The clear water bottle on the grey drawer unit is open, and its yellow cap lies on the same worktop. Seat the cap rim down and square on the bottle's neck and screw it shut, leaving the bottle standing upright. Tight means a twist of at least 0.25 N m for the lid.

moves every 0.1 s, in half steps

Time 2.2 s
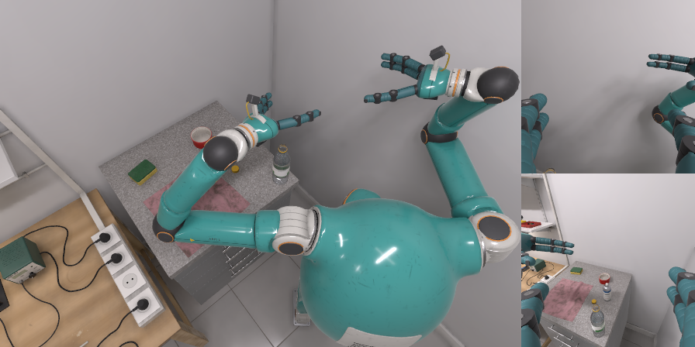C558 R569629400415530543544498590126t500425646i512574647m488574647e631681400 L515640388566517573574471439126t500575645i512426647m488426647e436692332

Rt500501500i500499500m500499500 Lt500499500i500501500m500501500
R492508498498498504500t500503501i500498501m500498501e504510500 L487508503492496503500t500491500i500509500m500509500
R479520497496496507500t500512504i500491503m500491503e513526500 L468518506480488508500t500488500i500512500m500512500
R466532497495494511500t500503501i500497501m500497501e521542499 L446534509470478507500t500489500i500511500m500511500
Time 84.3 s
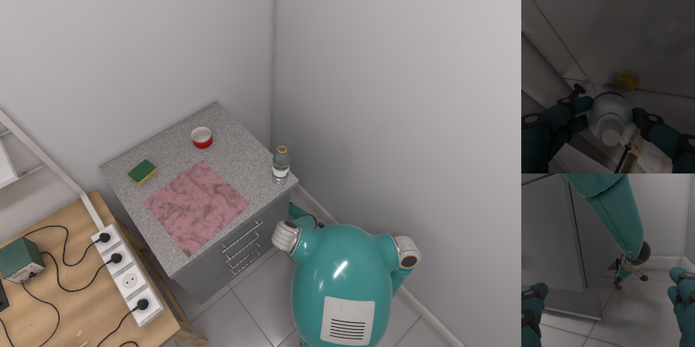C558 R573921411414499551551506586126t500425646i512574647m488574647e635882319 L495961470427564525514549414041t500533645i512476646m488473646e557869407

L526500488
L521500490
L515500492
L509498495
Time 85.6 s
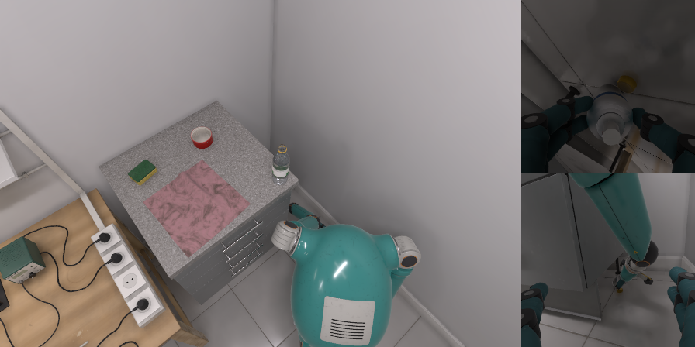C558 R573921411414499551551506586126t500425646i512574647m488574647e635882319 L502962467428566522517547414041t500533645i512476646m488473645e560867406

L524492496493492492500
L529494496493490492500
L530494497493490492500
L530494499493490492500
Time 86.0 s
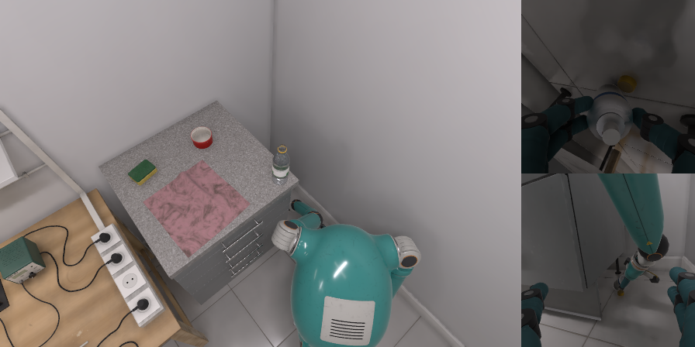C558 R573921411414499551551506586126t500425646i512574647m488574647e635882319 L508961466431571514525542413041t500533645i512476646m488473645e563863410

L530492499494490490500
L528494498492490489500
L527494500493490492500
L524494501495492493500
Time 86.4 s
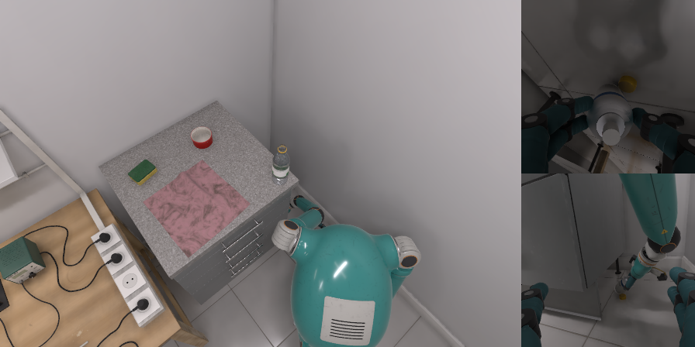C558 R573921411414499551551506586126t500425646i512574647m488574647e635882319 L513959466435575506533536413041t500533645i512476646m488473645e564859413

L521496499495492491500m500518495
L516496499496494494500
hold
L503498499
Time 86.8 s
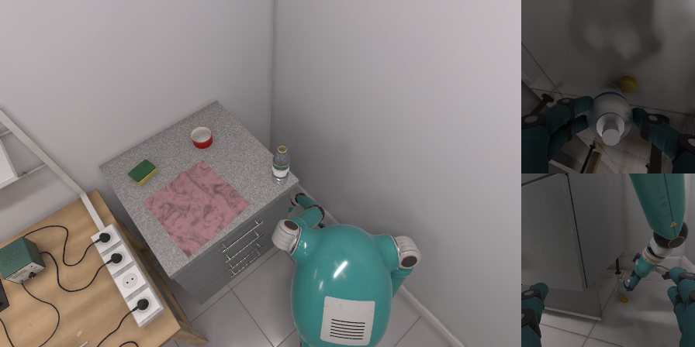C558 R573921411414499551551506586126t500425646i512574647m488574647e635882319 L518959465438579500539531414041t500533645i512476646m488473646e564858415

hold
hold
L497500492
L496500485
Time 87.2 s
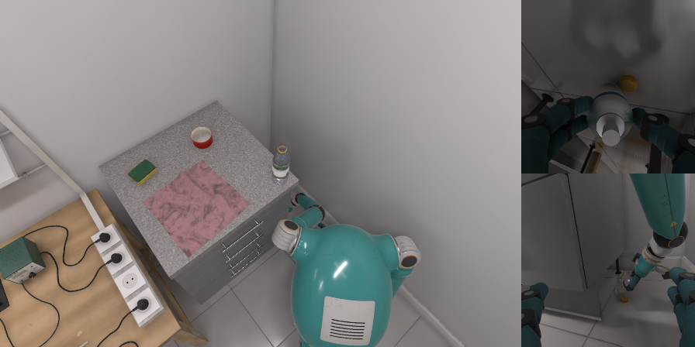C558 R573921411414499551551506586126t500425646i512574647m488574647e635882319 L517959465438579500539531414041t500533645i512476646m488473646e565857415

L503500488499498497500
L513498495497498496500
L521496497495498496500
L526496497494498495500
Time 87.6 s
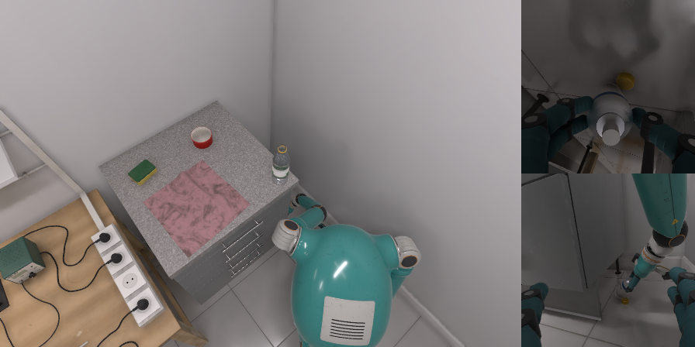C558 R573921411414499551551506586126t500425646i512574647m488574647e635882319 L520958463440580498541529413041t500533645i512476646m488473646e567856414

L528496498493498492500
L530496499493496492500
L530496497494496490500
L530496497494496490500
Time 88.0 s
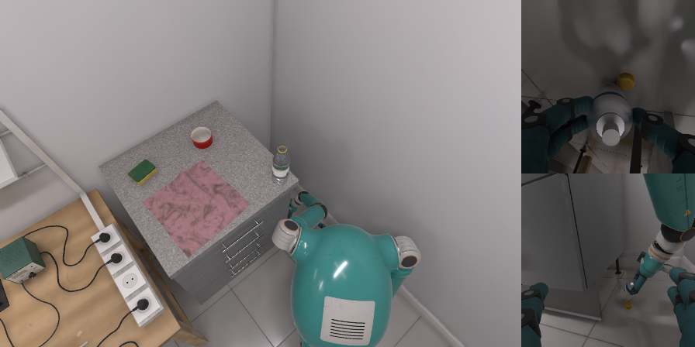C558 R573921411414499551551506586126t500425646i512574647m488574647e635882319 L526958462445583493545522413041t500533645i512476646m488473646e568853416

L530496497494498490500
L528496498494498490500
L525496494495498493500
L521496497496498494500
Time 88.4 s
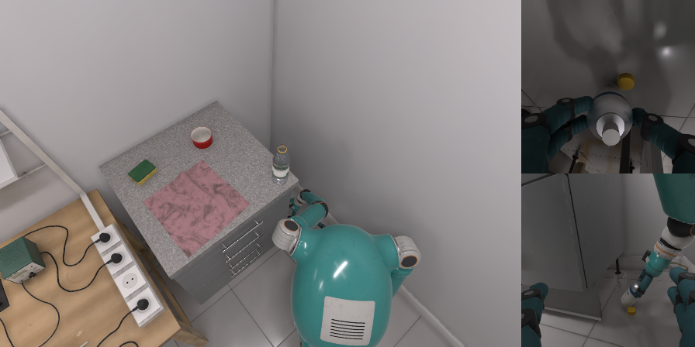C558 R573921411414499551551506586126t500425646i512574647m488574647e635882319 L533957461451586488547515413041t500533645i512476646m488473646e569851418

L517498497496498494500
L512498499
hold
hold
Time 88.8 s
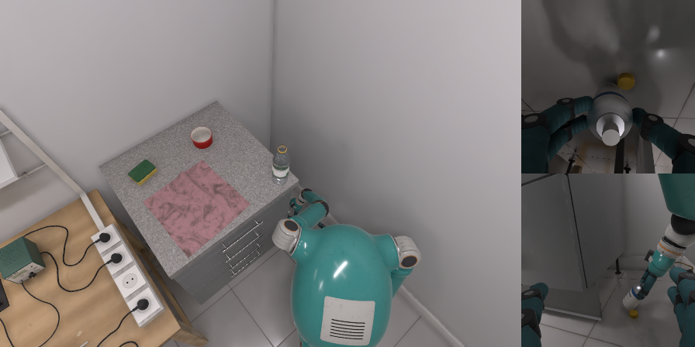C558 R573921411414499551551506586126t500425646i512574647m488574647e635882319 L535957461454588487548513413041t500533645i512476646m488473646e569850418

hold
hold
L496492505
L490482511
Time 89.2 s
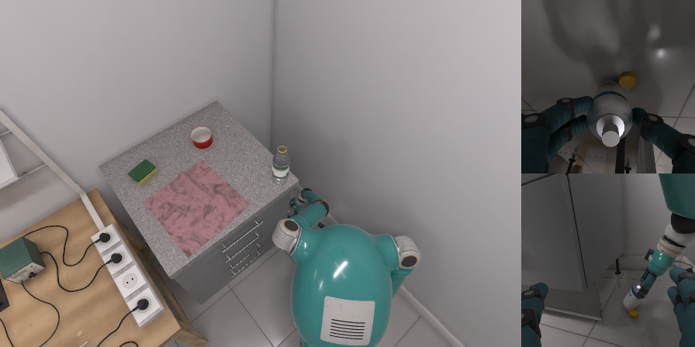C558 R573921411414499551551506586126t500425646i512574647m488574647e635882319 L535956461454588487548512413041t500533645i512476646m488473646e569850418

L482464522
L474452530
L478454527
L484466519
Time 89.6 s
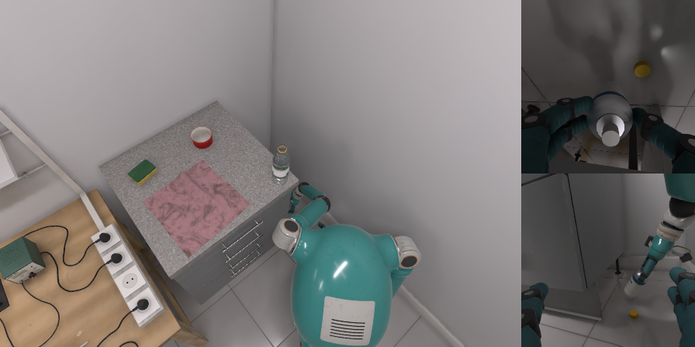C558 R573921411414499551551506586126t500425646i512574647m488574647e635882319 L531948467454588487549513413041t500533645i512476646m488473646e570844422

L491480509
hold
hold
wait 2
L498496504
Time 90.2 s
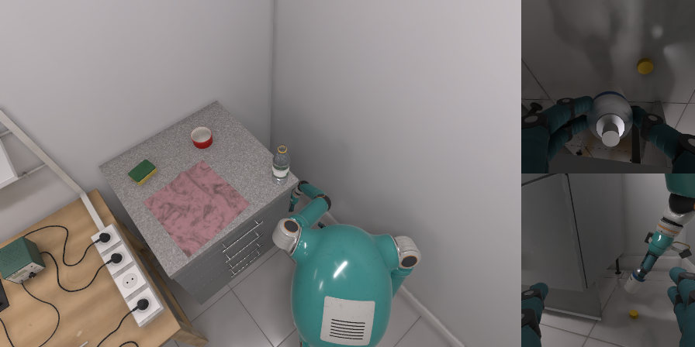C558 R573921411414499551551506586126t500425646i512574647m488574647e635882319 L530945468454588487549512413041t500533645i512476646m488473646e571843422

L491486509501498498500
L483470516504494497500
L475454523504488495500
L468434533506484492500e498456526
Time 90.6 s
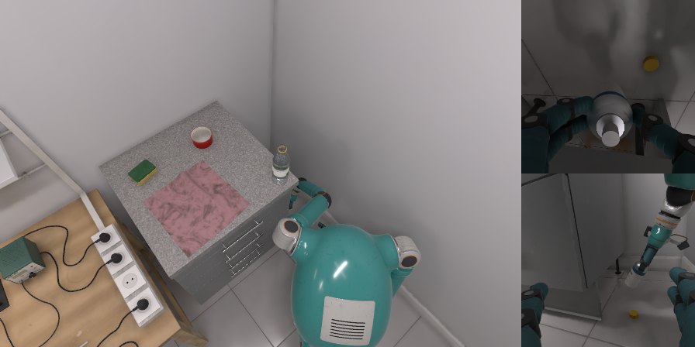C558 R573921411414499551551506586126t500425646i512574647m488574647e635882319 L527940471456589486553513416041t500533645i512476646m488473646e571838425

L456408543510478489500e499440529
L448376550515468487500e496426536
L440340553519458485500e493412537
L438300554527444482500e490402535
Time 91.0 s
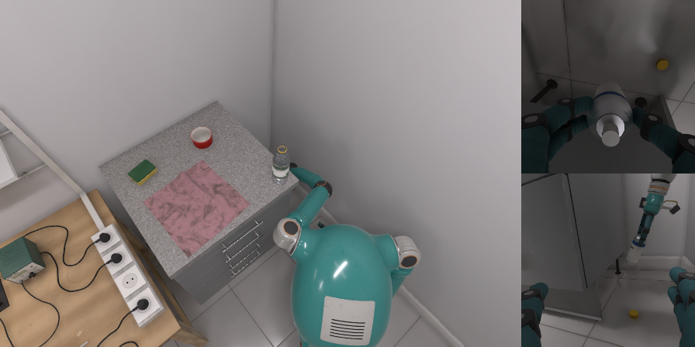C558 R573921411414499551551506586126t500425646i512574647m488574647e635883319 L516914481469594488572515432041t500533645i512476646m488473646e570823432

L442274545533434483500e497396521
L455274529536430486500e503408508
L471292510535432493500e511426496
L484310497533438496500e521444484
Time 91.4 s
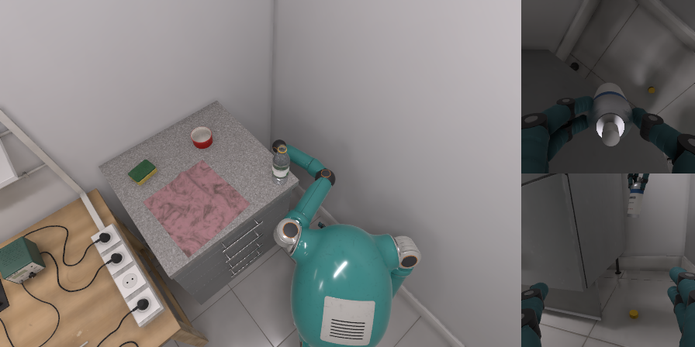C558 R573921411414499551551506586126t500425646i512574647m488574647e635882319 L506867488482598501596518481041t500533645i512476646m488473646e571803435

L493326488531446500500e522462482
L499344479527452504500e523474480
L505360476524456505500e524480478
L509374473523462507500e520480481
